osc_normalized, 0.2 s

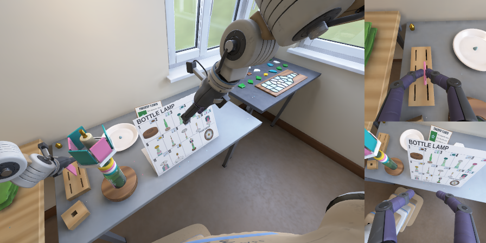R 380 -166 390, 38 18 -91, 42 -91 0, 46, tips 0 -31 146, 0 31 147. L 540 327 130, 59 17 -79, 28 -96 0, 0, tips 0 7 145, 0 -9 145. Base. Head -20 45. Camera 98 -27 678, 66 -24 -71, -34 -94 0

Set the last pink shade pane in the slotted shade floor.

[0.000, 0.000, 0.000, 0.000, 0.000, 0.000, 0.27, 0.000, 0.000, 0.000, 0.000, 0.000, 0.000, -0.184, -0.003, 0.147, 0.000, 0.000, 0.000, 1.00, 0.000, 0.000, 0.000, 0.000, 0.000, 0.000, 0.000, 0.000, 0.000, 0.000, 0.000]
